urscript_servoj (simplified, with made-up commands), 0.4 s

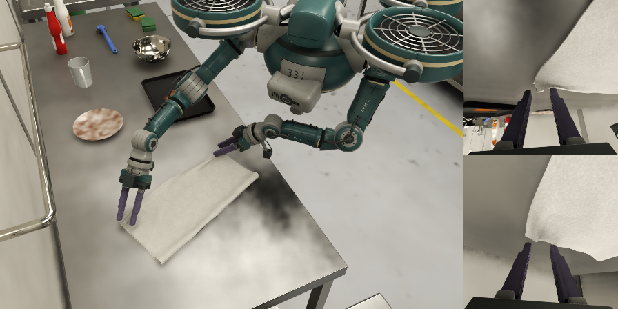R joints 44 32 -26 41 49 -41 -12, 542 -368 31, 65 -1 -76, 2 100 0, 32. L joints 30 -2 -84 89 33 -46 -3, 178 -229 29, 2 -75 -66, 100 4 -1, 32. Torso joints 630. Camera 1094 150 977, -67 -24 -70, -35 93 1
right: servoj([0.7760, 0.5546, -0.4528, 0.7140, 0.8492, -0.7165, -0.2073])
right: rq_move(153)
left: servoj([0.5316, -0.0432, -1.4678, 1.5502, 0.5786, -0.7942, -0.0511])
left: rq_move(155)
set_torso([0.630])

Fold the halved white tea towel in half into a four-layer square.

right: servoj([0.6960, 0.6671, -0.4590, 0.9089, 0.9931, -0.8172, -0.2768])
right: rq_move(128)
left: servoj([0.5937, -0.0039, -1.4553, 1.5950, 0.6982, -0.8081, -0.0997])
left: rq_move(129)
